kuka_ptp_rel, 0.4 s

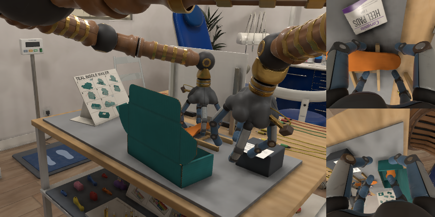R joints 64 92 -107 121 93 -56 -73, 583 -219 981, 5 34 -94, -60 76 24, 70, tips 0 -45 179, 45 0 179, 0 44 179, -44 0 179. L joints 24 74 -92 57 77 -79 -92, 850 176 863, 0 0 -100, 60 80 0, 115, tips 0 67 179, 67 0 179, 0 -68 179, -68 0 179. Torso joints 380. Base. Camera -35 -683 1308, 59 75 -29, 79 -61 3

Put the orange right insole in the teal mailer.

R: GRIP(69.7)
L: GRIP(92.9)
L: SET_thumb({thumb_x 0.0, thumb_y -16.5, thumb_z 0.1})
L: SET_index({index_x -0.2, index_y 0.2, index_z 0.1})
L: SET_middle({middle_x -0.3, middle_y 1.0, middle_z -0.3})
L: SET_ring({ring_x 15.7, ring_y 0.0, ring_z 0.1})
